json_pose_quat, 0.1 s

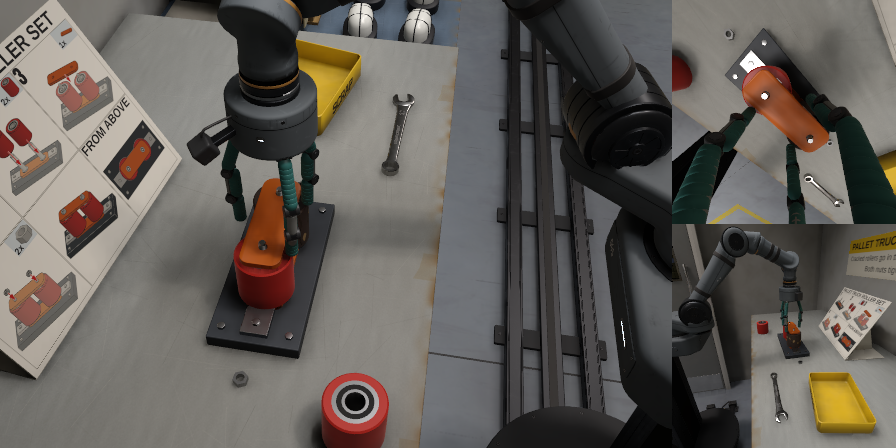R 576 8 115, 0 1 -100, 100 -2 0, 88. Base. Camera 408 599 757, 11 -67 -73, -99 -17 1
{"arm": {"position": [0.576, 0.008, 0.115], "rotation": [0.005, -0.713, -0.701, -0.002], "gripper": 0.088}, "base": [0.000, 0.000, 0.000]}

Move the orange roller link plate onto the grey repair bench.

{"arm": {"position": [0.576, 0.008, 0.113], "rotation": [0.003, -0.710, -0.704, -0.003], "gripper": 0.062}}
